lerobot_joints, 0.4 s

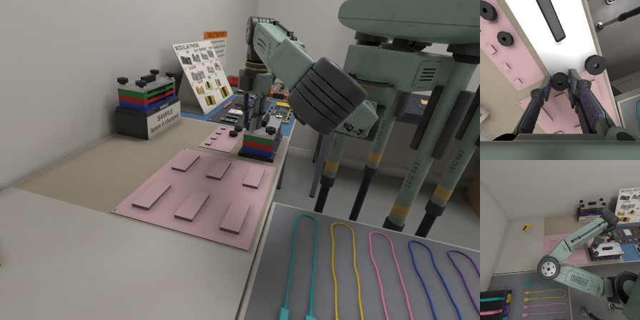R joints -32 105 62 134 -121 -99 -127, 453 -191 108, 0 0 -100, -32 95 0, 29. Torso joints 605. Base. Camera 867 466 381, -45 -76 -46, -88 47 9
{"j1.pos": -31.6, "j2.pos": 105.4, "j3.pos": 61.5, "j4.pos": 133.5, "j5.pos": -120.9, "j6.pos": -98.9, "j7.pos": -127.1, "grip.pos": 24, "t1.pos": 605.1, "forward.pos": 0.0, "left.pos": 0.0, "turn_left.pos": 0.0}

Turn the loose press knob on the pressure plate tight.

{"j1.pos": -30.8, "j2.pos": 103.5, "j3.pos": 61.0, "j4.pos": 133.4, "j5.pos": -120.3, "j6.pos": -100.4, "j7.pos": -77.6, "grip.pos": 22, "t1.pos": 605.2, "forward.pos": 0.0, "left.pos": -0.1, "turn_left.pos": 0.0}
